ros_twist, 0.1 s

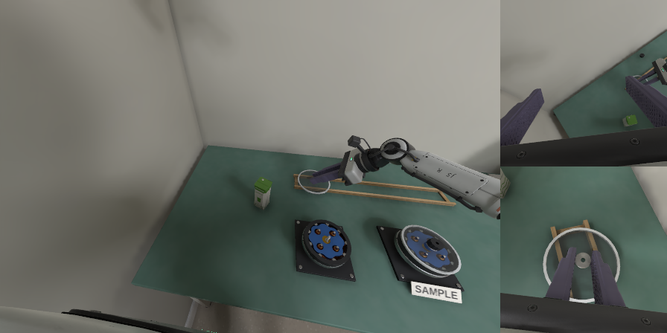R 615 -167 37, 24 58 -78, 92 -38 0, 24. L 586 183 602, 57 -31 -76, -48 -88 0, 128. Base. Camera 151 13 518, 71 11 -70, 16 -99 0

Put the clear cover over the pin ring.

right_twist: {linear: {x: -0.062, y: 0.003, z: 0.084}, angular: {x: 0.00, y: 0.00, z: 0.00}}
right_gripper: {position: 0.014}
left_twist: {linear: {x: 0.000, y: 0.000, z: 0.000}, angular: {x: 0.00, y: 0.00, z: 0.00}}
left_gripper: {position: 0.128}
cmd_vel: {linear: {x: 0.000, y: 0.000}, angular: {z: 0.00}}
